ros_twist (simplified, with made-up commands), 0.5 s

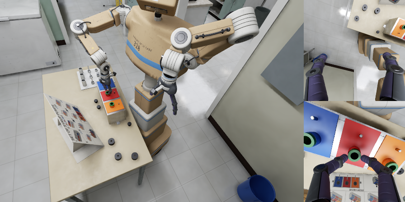R 293 -159 181, 0 0 -100, 5 100 0, 28, tips 0 -23 146, 0 22 147. L 287 333 517, 0 0 -100, 0 -100 0, 126, tips 0 75 146, 0 -74 147. Base. Camera 688 586 1093, -49 -39 -78, -71 70 10

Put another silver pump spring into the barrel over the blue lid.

right_twist: {linear: {x: -0.026, y: -0.079, z: 0.028}, angular: {x: 0.00, y: 0.00, z: 0.00}}
right_gripper: {position: 0.030}
right_thumb: {thumb_x: 0.000, thumb_y: -0.003, thumb_z: 0.001}
right_index: {index_x: 0.000, index_y: 0.000, index_z: 0.000}
left_twist: {linear: {x: 0.000, y: 0.001, z: 0.000}, angular: {x: 0.00, y: 0.00, z: 0.00}}
left_gripper: {position: 0.126}
left_thumb: {thumb_x: 0.000, thumb_y: 0.000, thumb_z: 0.000}
left_index: {index_x: 0.000, index_y: 0.000, index_z: 0.000}
cmd_vel: {linear: {x: 0.000, y: 0.000}, angular: {z: 0.000}}
